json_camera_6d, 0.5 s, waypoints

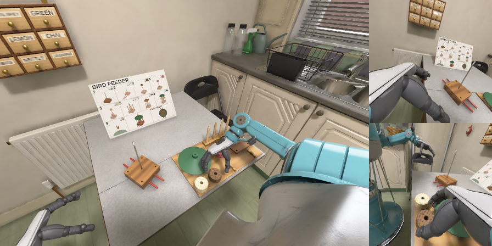R 132 194 626, 0 98 19, -100 0 0, 68, tips 15 5 125, 22 88 126, 4 88 126. L -294 252 433, 58 6 81, 71 46 -54, 96, tips 15 12 123, 21 -106 124, 4 -106 125. Base. Head -45 41. Camera 1368, 0 -76 -65
{"right": {"position": [0.132, 0.194, 0.626], "rotation": [0.003, 0.186, -0.983, -1.000, 0.000, -0.003], "gripper": 0.068, "thumb": [0.015, 0.005, 0.125], "index": [0.022, 0.088, 0.126], "middle": [0.004, 0.088, 0.126]}, "left": {"position": [-0.294, 0.252, 0.433], "rotation": [0.405, -0.886, -0.225, 0.707, 0.460, -0.537], "gripper": 0.096, "thumb": [0.015, 0.012, 0.123], "index": [0.021, -0.106, 0.124], "middle": [0.004, -0.106, 0.125]}, "base": [0.000, 0.000, 0.000], "head": [-0.782, 0.707]}

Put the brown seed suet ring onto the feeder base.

{"right": {"position": [0.131, 0.207, 0.636], "rotation": [0.004, 0.188, -0.982, -1.000, 0.001, -0.004], "gripper": 0.065, "thumb": [0.015, 0.007, 0.125], "index": [0.022, 0.086, 0.126], "middle": [0.004, 0.085, 0.126]}, "left": {"position": [-0.293, 0.253, 0.432], "rotation": [0.405, -0.886, -0.226, 0.707, 0.460, -0.537], "gripper": 0.096, "thumb": [0.015, 0.012, 0.123], "index": [0.021, -0.106, 0.124], "middle": [0.004, -0.106, 0.125]}, "base": [0.000, 0.000, 0.000], "head": [-0.780, 0.708]}
